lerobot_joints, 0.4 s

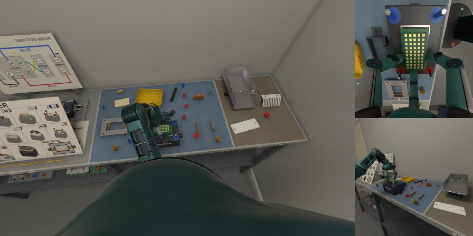R joints -15 11 112 -30 -94 -143, 465 40 961, -1 -3 -100, -84 55 -1, 47, tips 0 -34 153, 34 19 152, -20 12 149. Torso joints 768. Base. Camera 98 -10 1648, 51 -8 -86, -16 -99 0
{"j1.pos": -14.7, "j2.pos": 11.2, "j3.pos": 112.5, "j4.pos": -30.1, "j5.pos": -94.0, "j6.pos": -143.1, "grip.pos": 32, "thumb_x.pos": 0.0, "thumb_y.pos": -34.2, "thumb_z.pos": 152.6, "index_x.pos": 33.6, "index_y.pos": 19.4, "index_z.pos": 152.3, "middle_x.pos": -19.9, "middle_y.pos": 11.5, "middle_z.pos": 149.3, "t1.pos": 768.4, "forward.pos": 0.0, "left.pos": 0.0, "turn_left.pos": 0.0}

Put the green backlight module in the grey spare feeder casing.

{"j1.pos": -13.3, "j2.pos": 10.0, "j3.pos": 112.8, "j4.pos": -27.7, "j5.pos": -92.3, "j6.pos": -142.3, "grip.pos": 22, "thumb_x.pos": 0.0, "thumb_y.pos": -32.2, "thumb_z.pos": 152.6, "index_x.pos": 30.6, "index_y.pos": 18.4, "index_z.pos": 152.3, "middle_x.pos": -20.5, "middle_y.pos": 11.7, "middle_z.pos": 149.4, "t1.pos": 768.4, "forward.pos": 0.0, "left.pos": 0.0, "turn_left.pos": 0.0}
